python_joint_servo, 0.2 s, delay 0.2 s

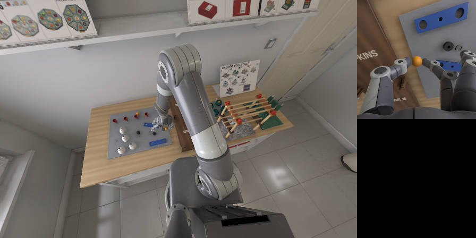R joints -25 41 2 118 -10 24 -56, 474 212 89, 1 0 -100, 16 99 0, 23, tips 0 -24 176, 30 109 169, 0 23 178, -30 109 169. Torso joints 907. Base. Head -5 57. Camera 9 151 923, 54 -4 -84, -8 -100 0
arm.servo_j([-0.444, 0.719, 0.036, 2.053, -0.182, 0.422, -0.980])
arm.gripper.move(0.023)
arm.move_thumb(0.000, -0.024, 0.176)
arm.move_index(0.030, 0.109, 0.169)
arm.move_middle(0.000, 0.023, 0.178)
arm.move_ring(-0.030, 0.109, 0.169)
torso.move(0.907)
base.move(0.000, 0.000, 0.000)
head.move(-0.081, 0.997)

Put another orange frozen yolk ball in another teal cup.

arm.servo_j([-0.311, 0.675, -0.026, 1.969, -0.114, 0.572, -1.023])
arm.gripper.move(0.007)
arm.move_thumb(0.000, -0.018, 0.174)
arm.move_index(0.030, 0.097, 0.175)
arm.move_middle(0.000, 0.015, 0.175)
arm.move_ring(-0.030, 0.098, 0.176)
head.move(-0.080, 0.997)
